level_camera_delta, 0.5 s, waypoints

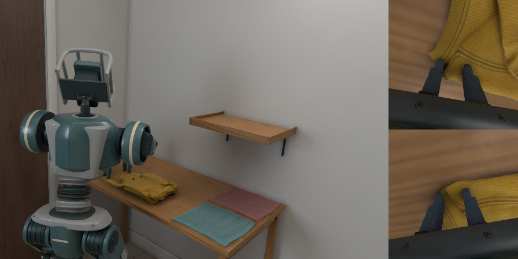R -341 738 1810, -1 100 0, 79 1 -61, 30. L -435 738 1702, 0 100 0, 78 0 -62, 30. Base. Camera 754, 2 24 97, 100 -8 0

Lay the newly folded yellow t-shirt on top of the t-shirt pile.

R503504497500500500491 L502504497501500500492 B500500500
